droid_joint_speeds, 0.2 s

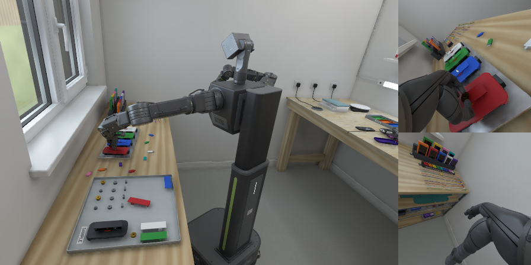R joints 102 72 -90 126 69 -75 56, 481 -266 1083, 0 -1 -100, 100 0 0, 81, tips 13 -11 103, 20 90 104, 5 89 105, -8 34 55, -18 33 50. L joints 68 79 -97 73 133 -37 -66, 476 500 845, 0 0 -100, -84 54 0, 8, tips 15 -25 91, 15 -53 92, 5 -37 63, -8 -35 56, -18 -34 51. Torso joints 738. Base. Camera -701 952 1525, 66 -62 -42, -65 -75 8

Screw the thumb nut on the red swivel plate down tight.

[0.00, 0.00, 0.00, 0.00, 0.00, 0.00, 0.00, 0.01, 0.000, 0.000, 0.000, 0.000, 0.000, 0.000, 0.000, 0.000, 0.000, 0.000, 0.000, 0.000, 0.000, 0.000, 0.000, 0.00, 0.00, 0.00, 0.00, 0.00, 0.00, 0.00, 1.00, -0.010, -0.007, -0.001, 0.014, 0.005, 0.001, 0.000, 0.000, 0.000, 0.000, 0.000, 0.000, 0.000, 0.000, 0.000, 0.000, 0.000, 0.000, 0.00]
